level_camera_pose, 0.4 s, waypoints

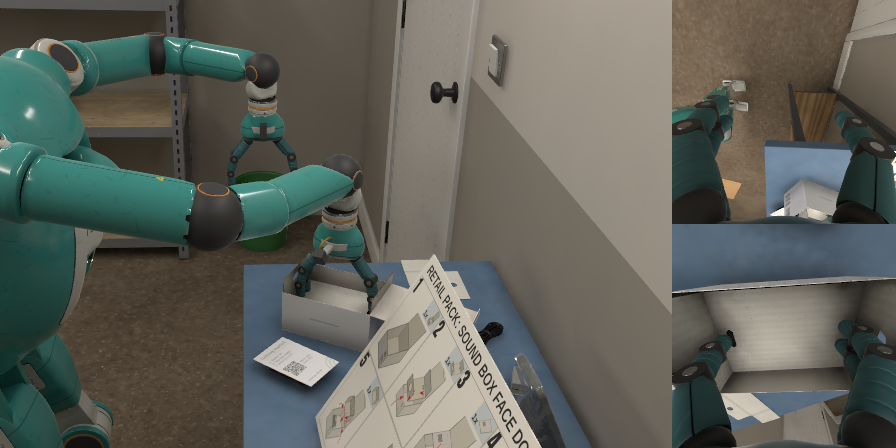R 34 772 1228, 2 100 1, -92 2 40, 118, tips 0 -68 145, 12 67 146, -12 67 147. L -129 712 1605, 0 100 -1, 99 0 11, 118, tips 0 68 146, 12 -67 147, -12 -67 147. Base. Camera 834, 2 46 89, 100 -4 0
R508693557502600501408502540118t500500500i500500500m500500500 L468678651500600499599500511118t500500500i500500500m500500500 B500500500

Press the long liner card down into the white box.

R509694557501600501408501539117t500501500i500500501m500499500 L468678651500600499599501511117
